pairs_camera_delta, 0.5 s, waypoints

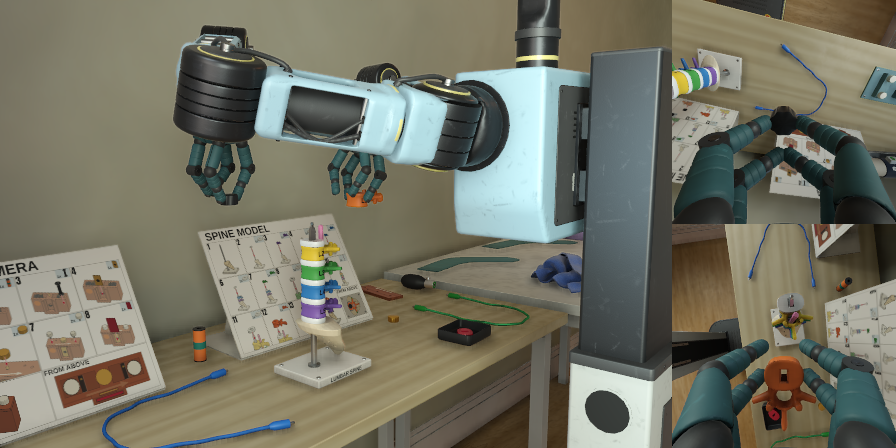R 30 -63 1246, -24 97 -7, -65 -10 75, 31, tips 19 -23 131, 19 24 131, -19 27 132, -19 -27 132. L -184 -51 1029, -6 98 19, -52 13 -85, 21, tips 19 18 130, 19 -19 130, -19 -5 126, -19 5 126. Base. Camera 466, -1 -99 -15

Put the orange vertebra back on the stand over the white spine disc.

R: position x=-82 y=+9 z=-55 rotation rx=-0.8 ry=-8.7 rz=-0.6 grip=+1 index index_x=+0 index_y=+1 index_z=+0 middle middle_x=+0 middle_y=-23 middle_z=-8 ring ring_x=+0 ring_y=+24 ring_z=-8 | L: position x=-1 y=+1 z=-1 rotation rx=+0.1 ry=+0.0 rz=-0.1 grip=-15 thumb thumb_x=+0 thumb_y=-20 thumb_z=-8 index index_x=-2 index_y=+32 index_z=-17 middle middle_x=+0 middle_y=+15 middle_z=-9 ring ring_x=+0 ring_y=-15 ring_z=-9 | base forward=+0 left=+0 turn_left=+0.0
